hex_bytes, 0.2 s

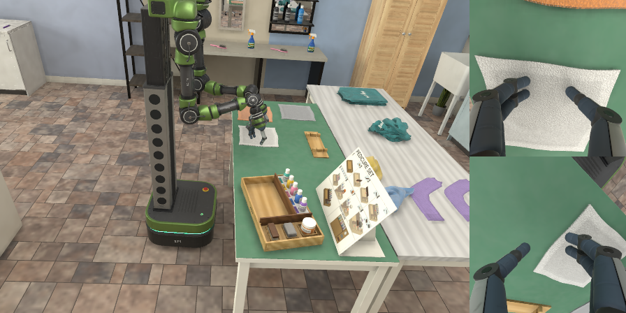R 193 966 1638, 3 99 16, -63 -10 77, 55, tips 0 -37 146, 12 35 147, -12 35 147. L 217 1012 1891, -2 100 0, 100 2 -1, 56, tips 0 37 146, 12 -35 146, -12 -36 147. Base. Camera 1866, 4 56 83, 100 -7 0

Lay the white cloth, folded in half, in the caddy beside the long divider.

75D85883380C85D63A8F08008008008008008008008008008008008008008008008E8800800800800800800800800800800800800
